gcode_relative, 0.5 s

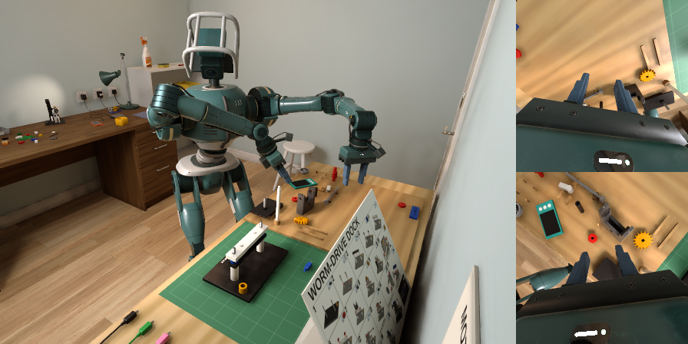R 400 120 139, 14 51 -85, 98 -20 4, 47. L 582 274 170, -1 1 -100, -25 -97 0, 46. Base. Camera 1255 -468 637, -79 44 -42, 47 88 3

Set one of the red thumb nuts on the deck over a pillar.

T1 G91 G1 X-18.3 Y40.3 Z-62.7 A5.7 B1.1 C1.5 S47.1
